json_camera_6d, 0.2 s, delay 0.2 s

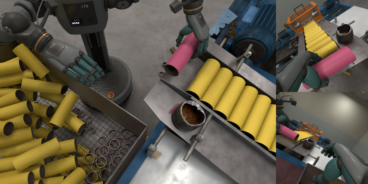R -144 -63 599, 44 48 76, 74 28 -61, 75, tips 15 2 125, 21 92 126, 4 91 125, -12 92 122, -28 94 107. L 173 -157 722, -27 46 85, -78 -62 9, 51, tips 15 -18 124, 21 -85 126, 4 -84 126, -13 -83 122, -28 -83 109. Camera 981, 1 -47 -88
{"right": {"position": [-0.144, -0.063, 0.599], "rotation": [0.507, -0.830, 0.235, 0.741, 0.279, -0.611], "gripper": 0.075, "thumb": [0.015, 0.002, 0.125], "index": [0.021, 0.092, 0.126], "middle": [0.004, 0.091, 0.125], "ring": [-0.012, 0.092, 0.122], "little": [-0.028, 0.094, 0.107]}, "left": {"position": [0.173, -0.157, 0.722], "rotation": [-0.568, 0.635, -0.524, -0.778, -0.622, 0.090], "gripper": 0.051, "thumb": [0.015, -0.018, 0.124], "index": [0.021, -0.085, 0.126], "middle": [0.004, -0.084, 0.126], "ring": [-0.013, -0.083, 0.122], "little": [-0.028, -0.083, 0.109]}}

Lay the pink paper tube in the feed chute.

{"right": {"position": [-0.144, -0.063, 0.599], "rotation": [0.507, -0.830, 0.235, 0.741, 0.279, -0.611], "gripper": 0.075, "thumb": [0.015, 0.002, 0.125], "index": [0.021, 0.092, 0.126], "middle": [0.004, 0.092, 0.125], "ring": [-0.012, 0.093, 0.122], "little": [-0.028, 0.095, 0.107]}, "left": {"position": [0.176, -0.148, 0.735], "rotation": [-0.583, 0.616, -0.531, -0.781, -0.604, 0.157], "gripper": 0.037, "thumb": [0.015, -0.034, 0.121], "index": [0.021, -0.076, 0.125], "middle": [0.004, -0.078, 0.125], "ring": [-0.012, -0.081, 0.122], "little": [-0.028, -0.083, 0.109]}}
